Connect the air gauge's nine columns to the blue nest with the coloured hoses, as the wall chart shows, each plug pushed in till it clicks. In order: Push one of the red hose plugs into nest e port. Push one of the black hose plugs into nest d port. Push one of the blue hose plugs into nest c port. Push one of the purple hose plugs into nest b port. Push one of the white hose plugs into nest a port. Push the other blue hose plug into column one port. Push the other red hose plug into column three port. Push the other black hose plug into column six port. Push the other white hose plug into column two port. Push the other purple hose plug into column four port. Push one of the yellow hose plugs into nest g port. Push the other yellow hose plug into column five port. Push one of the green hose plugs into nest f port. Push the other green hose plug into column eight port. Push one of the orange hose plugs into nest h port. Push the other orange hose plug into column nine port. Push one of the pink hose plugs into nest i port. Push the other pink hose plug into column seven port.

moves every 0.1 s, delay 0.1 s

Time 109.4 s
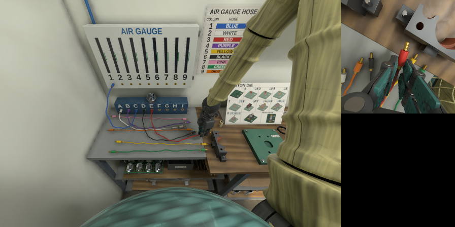C545 R546651363502600501524500403013e566479330

R461465513500487500500e510490485
R458466514500486500500e510494490
R459467514500486500500
R459466514500486501500
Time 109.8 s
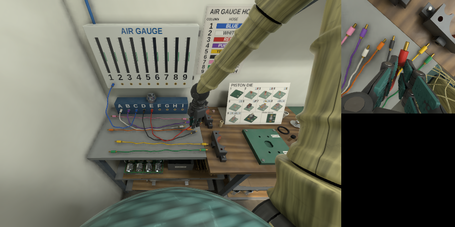C545 R530635369503600501541500409013e569473323

R458466514499485501500e506500498
R457467514500485500500e503502501
R457470515500485500500
R455473515500485501500
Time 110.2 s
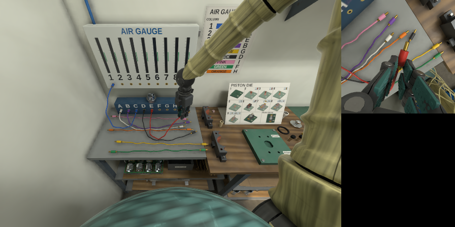C545 R512621375503600501560499420013e570472322

R453475514500485501500
R452477514500484500500e485507512
R451480515500484500500e483510515
R450484516501484500500e478511516
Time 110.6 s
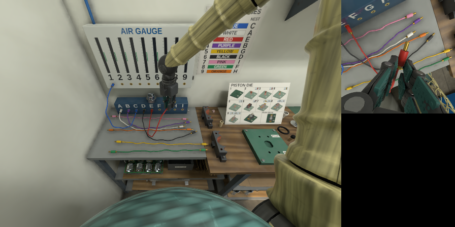C545 R493610382502600502577499436013e565474325

R449487516501484500500e475512516
R448489515501483500500e473513517
R448490515501483501500e471515517
R448491515501483501500e470516516
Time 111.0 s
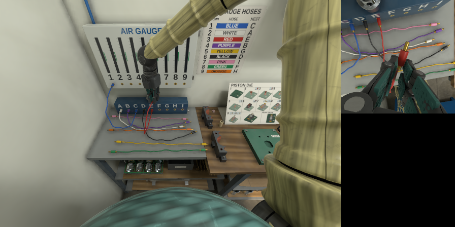C545 R471603389503600503590499457013e554479332

R448491515501484500500e469517515
R448491516501484500500e468518515
R449492516501483501500e468519514
R454496520501485501500e469522514
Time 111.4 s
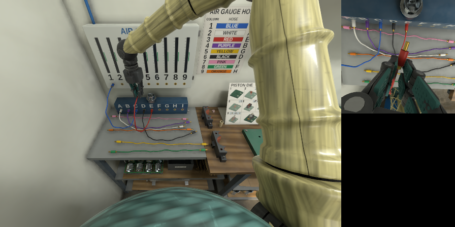C545 R449599396502600504598499480013e540487339

R462502524501488501500e471525515
R475511528501492501500e478526516
R488517530501496501500e486524515
R497515524e492518512
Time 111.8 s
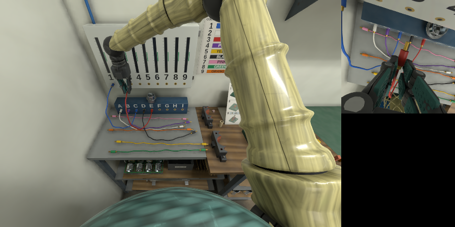C545 R432600406501600505600499499013e528497346

R500510516e496511507
R501505508e498505503
R501502502e500502501
hold
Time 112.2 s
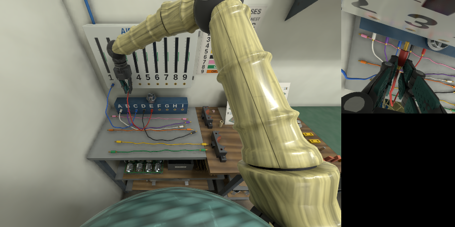C545 R431605414500600505600500500013e525503350

hold
hold
hold
hold
hold
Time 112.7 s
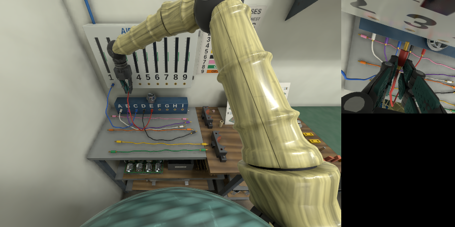C545 R432605414500600505600500500013e526503350

R501500500
hold
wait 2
R498499504
R496499508
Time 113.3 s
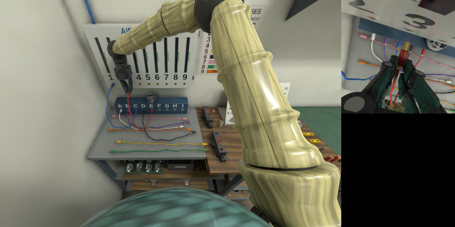C545 R432605414500600505600500500013e526503350

R497500508
R498501507
R500501507500500500500
R500502506
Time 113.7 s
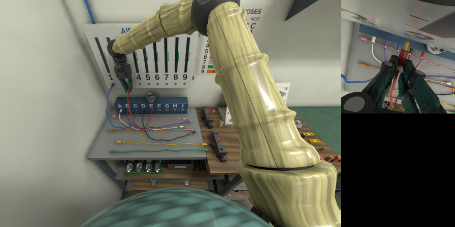C545 R431605417500600505600500500013e524505350

R500501505
R500499503
R500496502
R500494502
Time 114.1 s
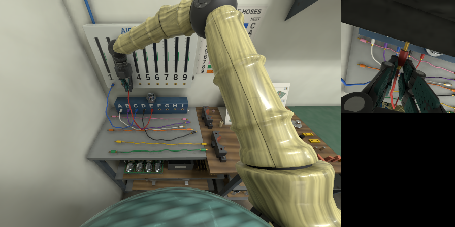C545 R431606419500600505600500500013e523506351

R500494503
R500496505
hold
hold
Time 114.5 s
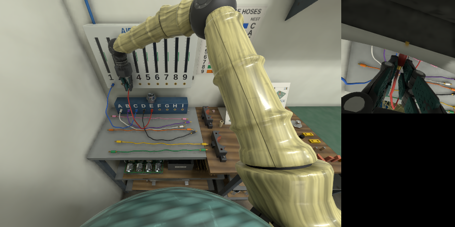C545 R431605420500600504600500500013e523507352

hold
R499499506505500500500
R499501509508500500500
R500500510e500498499
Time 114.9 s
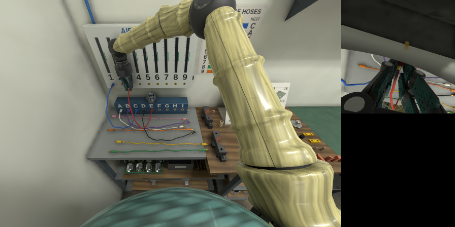C545 R431605421501600506600500500013e523506351

R500499512
R500499512
hold
R500499504
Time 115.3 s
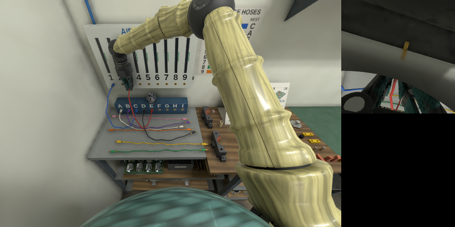C545 R431606423500599510600500499014e522506351

R500500502
R500500501
hold
hold
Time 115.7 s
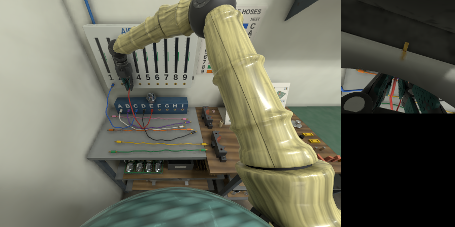C545 R431605423501599510600500500013e523506351

R500500499
R500500497501500500514
hold
hold
hold
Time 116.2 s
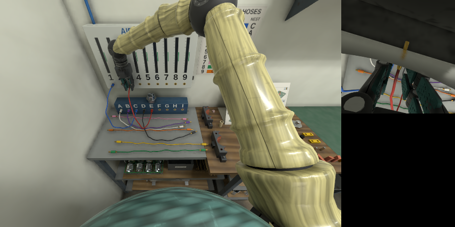C545 R431605422500599511600500500028e523505350

hold
hold
hold
hold
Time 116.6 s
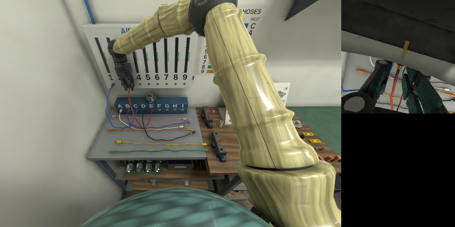C545 R431605422501599511600500500028e523505350

R503483489495501500500
R509470479492504500507
R526472474493509501500e529478491
R541484474496515500507e539475489
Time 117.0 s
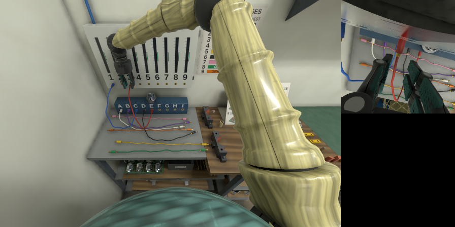C545 R434598416500600504600500495035e526502349

R550494478498518500500
R551498480498519500506
R551500479498519500500e539475482
R552500478499519500504e538477481
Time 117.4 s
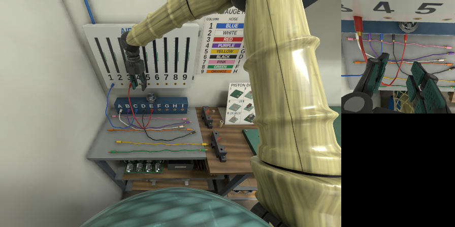C545 R454596407500600502595500470046e542490342

R553503479499519500500e536479480
R553507479499519500503e533482480
R551513480499518499500e530485482
R549518480499516499500e527489485
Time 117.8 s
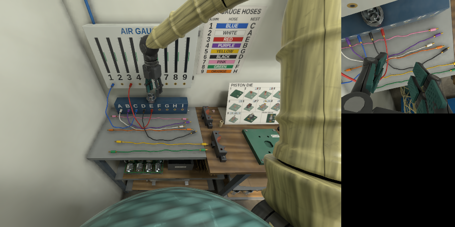C545 R477598397500600501583501445054e558481334

R546523481499515500500e524492488
R545527482499514500500e521494490
R544531483500512499500e517497492
R542532483500511499500
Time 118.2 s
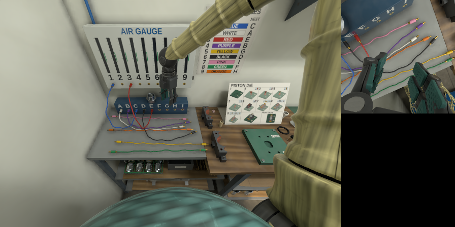C545 R497609389500600500569500428054e569477328

R541533483499511500500
R541533483499512500500
R541534484500512500500e508501499
R540534484500511499500e507503502
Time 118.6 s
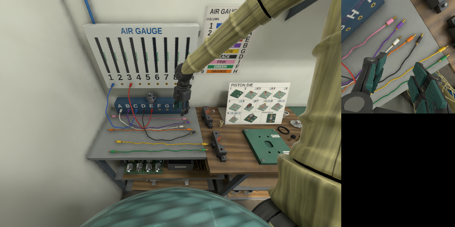C545 R514623382500600500556500417054e574477326

R536538485500509499500e501506507
R530542488500508500500e493509513
R520546492500506500500e484515521
R511546495500503499500e477519525
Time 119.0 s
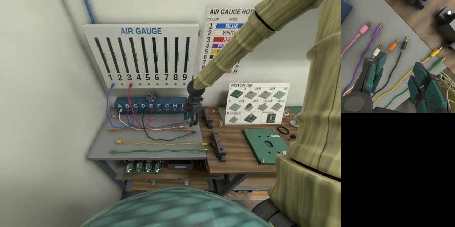C545 R529640376499600500544500410054e575480329

R504536498
R501521499
R499508499
R499502499
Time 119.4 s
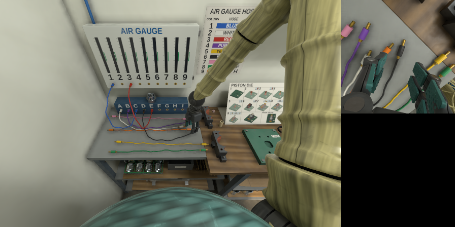C545 R531654375500600499543499410054e568486337

hold
hold
R500507500500502499473
R500515500501503498467
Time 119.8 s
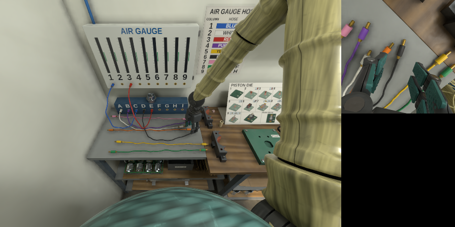C545 R531654375500600500543500409054e567487338

R499523501
R499527500501501499500e478516516
R500526500e482517515
R501521500e484514512
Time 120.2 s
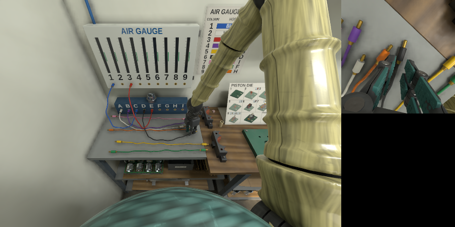C545 R531664375503600501540500408021e557492343

R500512500500500500500e490508507
hold
hold
R500499499500500500479
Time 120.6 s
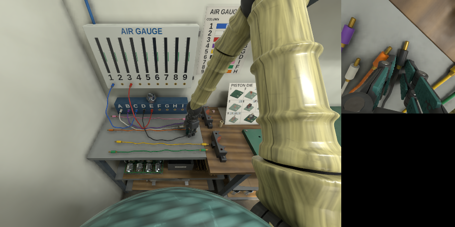C545 R531669375502600501540500408021e553496347

hold
hold
hold
R500500500
hold
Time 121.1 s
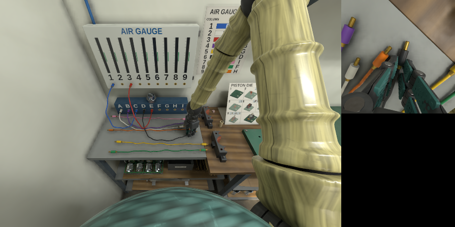C545 R531669375502600501540500408013e553496347

hold
R499484498500499500500
R497470494500497500500
R490467484500492500500
R483473474500486500500e501477480
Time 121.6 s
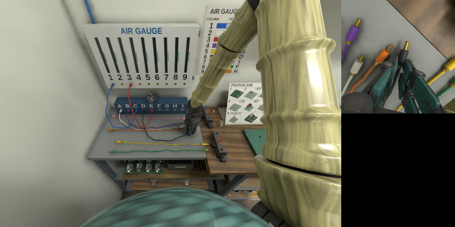C545 R530662374502600501542500409013e555491343

R478477470500482500500e494479480
R477479469499481500500e493480481
R474477471499482500500e496482482
R472475475500482500500e502483482
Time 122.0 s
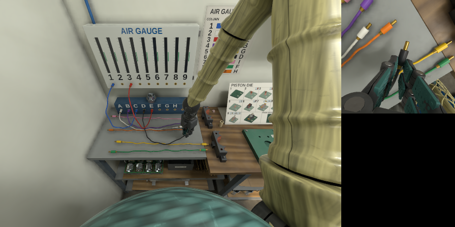C545 R522652362502600502562500422013e552481334

R467471480500482500500e508485483
R463468485500482500500e513488485
R461465493500483500500e516491489
R460465498500484500500e516495493
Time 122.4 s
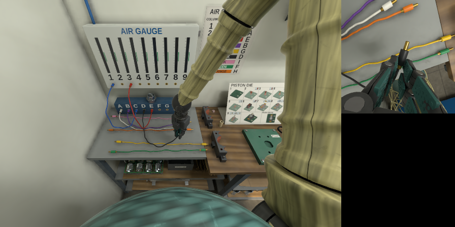C545 R508639353502600503581500441013e553473326

R458463502500485500500e513497495
R458464503500486500500e509499497
R458463505500486500500e507500499
R459464508500485500500e505502502
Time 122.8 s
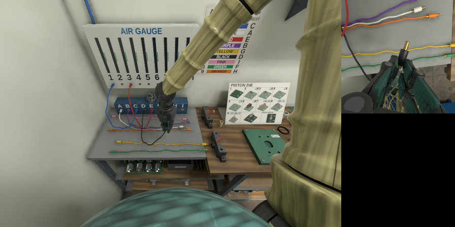C545 R490624354502600504592499461013e557471323

R463464515500485500500e505504505
R468466523500486500500e506507508
R476469534501488501500e509511512
R486475543501490501500e511514515
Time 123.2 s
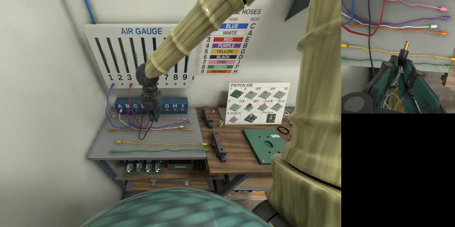C545 R475608360502600505598499482013e559472324

R496481550500492501500e512516517
R504487553500494500500e511518518
R508491553501496500500e510518517
R509493553501496500500e507517516
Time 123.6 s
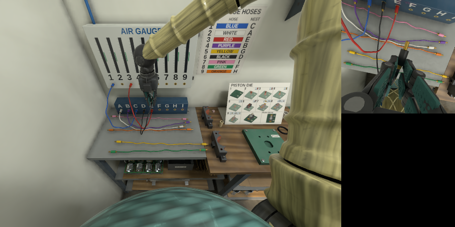C545 R472599380501600505600500494013e564479331

R508499550501497500500e503518517
R506506546501498500500e499519518
R504513540e495519517
R502516534e493518516
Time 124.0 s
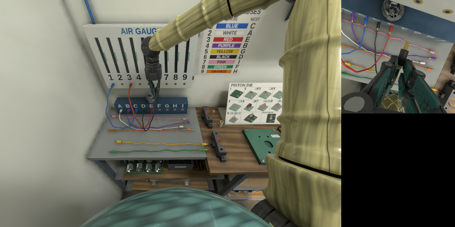C545 R476599402500600505600500499013e566488339

R500515524e493515513
R499510516
R499505507
hold
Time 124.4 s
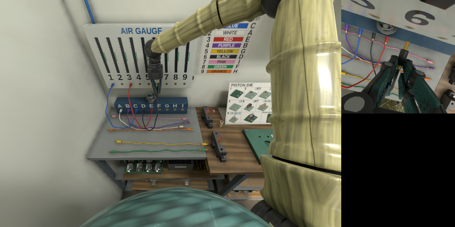C545 R477605413500600505600500499013e563494345

R500500499
hold
hold
R498500504
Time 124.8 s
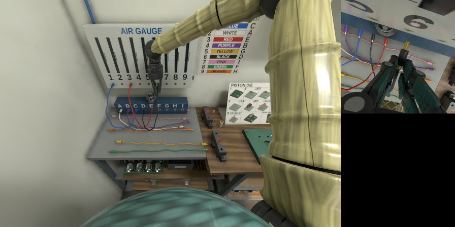C545 R477605414500600506600500499013e563494345

R496499508
R497499508
R499500507
R500501506
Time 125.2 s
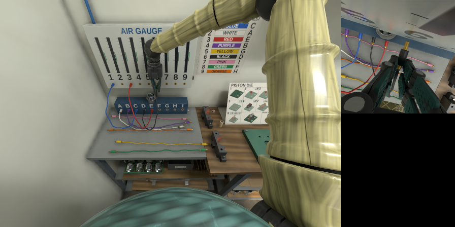C545 R476605416500600506600500499013e562495346

R500502506
R500501506
R500500506
hold
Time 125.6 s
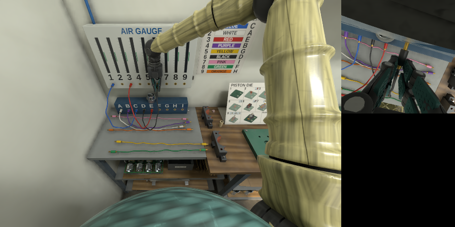C545 R476605419500600506600500499013e561496347

R500500502
hold
R500500502500500500500
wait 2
R499500506503500500500
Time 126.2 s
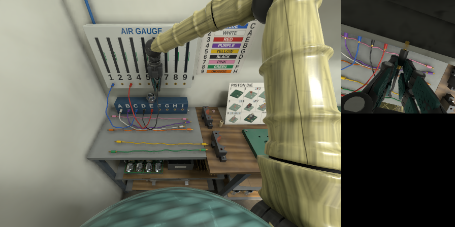C545 R476605419500600505600500499013e561497347

R499499511505500500500
R499498513505500500500e499500501
R499498515
R500499513
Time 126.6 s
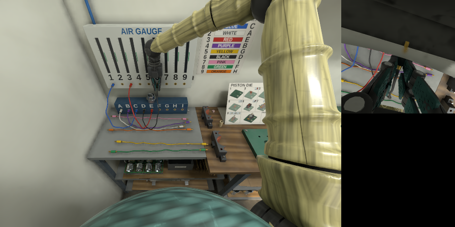C545 R476605422501600508600499499014e560497348

R500500508
R499500505
R499500502
hold
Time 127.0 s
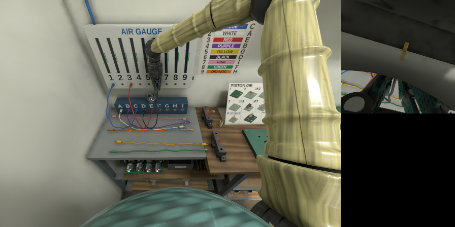C545 R476606423500599511600500499013e560497348

R500500501
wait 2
R499500500
R499500498500500500514
hold
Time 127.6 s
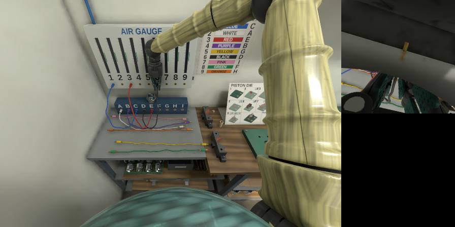C545 R476605422501599510600500499013e560497347

hold
hold
hold
hold
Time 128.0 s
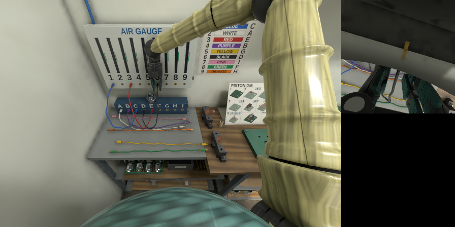C545 R476605422500599510600500499028e560497347

R502485489496503500500
R505471479493506500506
R509472478494512501500e513486487
R512484482496517501510e511488489
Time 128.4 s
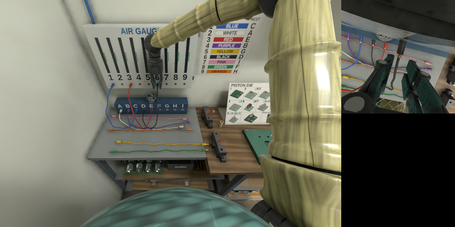C545 R477598417501600505600500493028e562494344

R514494487497519500500e508488489
R514498489498519500515e505488489
R513499489499519500500e504489489
R513499489500519500503e504488489
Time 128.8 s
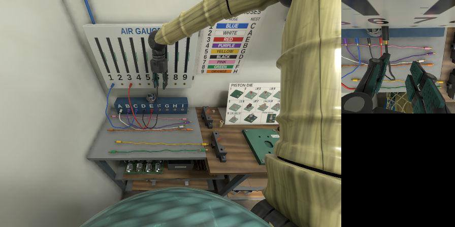C545 R483595411500600501594500466042e566488339

R514501490500519500500e503489489
R514504490499519500504e503489489
R515506490499519500500e502490489
R514508489500518500500e501490490
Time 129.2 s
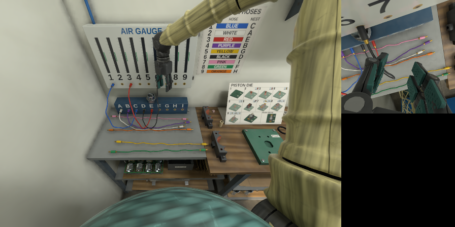C545 R489596406501600501581500441050e568483334

R515511488500518500500e501492491
R516516488499519500504e500493493
R516522488499519500500e498495495
R516527488500519500500e495496497
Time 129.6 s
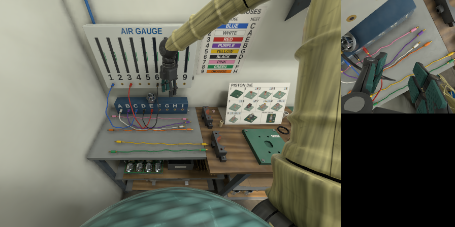C545 R496602401500600500561500421054e568479331

R517534487500518500500e493499500
R518540486500518500500e491502504
R519546486500519500500e488505508
R518549487500518500500e484508511
